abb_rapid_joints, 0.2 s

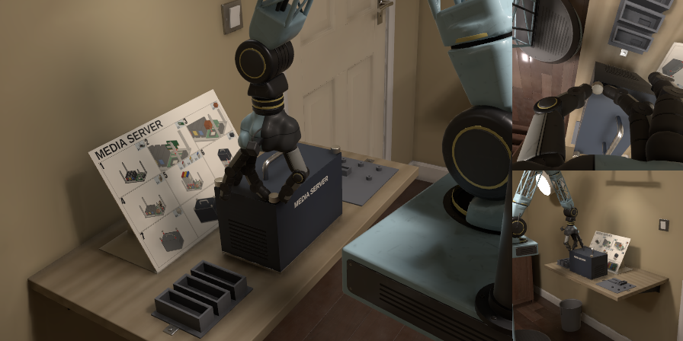R joints 4 18 11 136 -7 26 -9, 495 45 199, 0 0 -100, 92 38 0, 17, tips 0 -22 175, 30 95 176, 0 19 178, -30 101 175. Torso joints 571. Base. Camera -271 776 796, 66 -59 -46, -70 -71 -8
MoveAbsJ [3.7,18.4,10.6,136.0,-7.4,25.9,-9.5], vmax, fine, tool0;
g_MoveTo 16.8;
Set_thumb [0.0,-21.5,174.9];
Set_index [30.3,95.1,175.9];
Set_middle [0.0,18.5,177.8];
Set_ring [-30.3,100.5,174.8];
Set_torso [570.9];
Set_base [0.0,0.0,0.0];

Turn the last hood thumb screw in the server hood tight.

MoveAbsJ [3.5,18.6,10.7,136.0,-7.4,26.0,-9.3], vmax, fine, tool0;
g_MoveTo 2.7;
Set_thumb [0.0,-20.4,173.9];
Set_index [30.3,94.7,176.1];
Set_middle [0.0,15.7,175.9];
Set_ring [-30.3,100.2,175.0];
